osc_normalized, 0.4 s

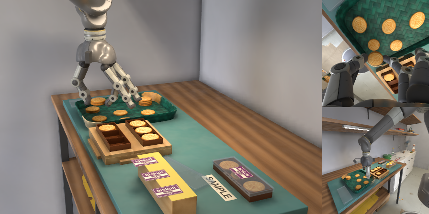R 524 231 96, 0 1 -100, 81 -59 0, 39, tips 0 -32 176, 30 111 168, 0 30 178, -30 110 169. Base. Camera 225 -897 467, 38 86 -33, 91 -40 0

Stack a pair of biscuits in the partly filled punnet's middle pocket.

[-0.056, -0.667, 0.017, 0.004, -0.013, 0.547, 0.69, 0.000, 0.000, 0.000, 0.000, -0.016, 0.010, 0.000, 0.000, 0.000, 0.000, -0.027, 0.011, 0.000, 0.000, 0.000]
